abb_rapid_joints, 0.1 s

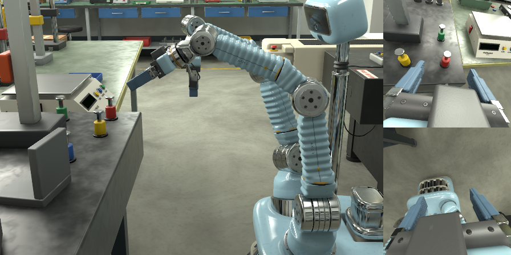R joints -19 12 8 60 -22 115 19, 424 -203 9, 0 0 -100, 0 -100 0, 94. L joints 93 -23 96 67 10 54 -6, 572 124 120, 84 -15 -53, -17 -98 1, 94. Torso joints 136. Camera 378 1406 423, 3 -94 -33, -100 -3 -1
T_ROB_R: MoveAbsJ [-18.5,12.3,8.4,60.2,-21.7,115.3,18.9], vmax, fine, tool0;
T_ROB_R: g_MoveTo 94.0;
T_ROB_L: MoveAbsJ [92.8,-23.3,95.6,67.0,9.7,53.6,-6.3], vmax, fine, tool0;
T_ROB_L: g_MoveTo 94.0;
Set_torso [136.5];

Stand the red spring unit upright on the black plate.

T_ROB_L: MoveAbsJ [92.8,-23.3,95.5,66.5,9.6,54.1,-6.2], vmax, fine, tool0;
